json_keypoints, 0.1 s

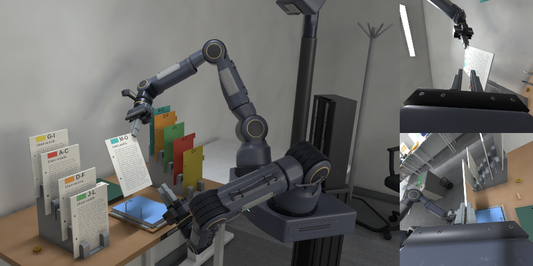R 521 -260 333, 36 68 -64, 55 -71 -44, 3. L 441 -97 171, 47 -58 67, 41 -52 -75, 18. Base. Camera 718 1175 746, -29 -92 -27, -95 29 4
{"right": {"points": [477.3, -341.7, 409.4, 514.2, -251.7, 338.2, 527.1, -268.1, 327.9]}, "left": {"points": [385.4, -27.2, 91.0, 449.1, -107.2, 156.6, 433.5, -87.3, 185.0]}, "base": [0.0, 0.0, 0.000]}

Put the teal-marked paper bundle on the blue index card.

{"right": {"points": [474.2, -355.3, 409.9, 505.9, -257.6, 346.9, 516.0, -270.4, 335.4]}, "left": {"points": [395.3, -24.4, 94.8, 456.5, -101.5, 166.0, 439.9, -80.5, 192.9]}}
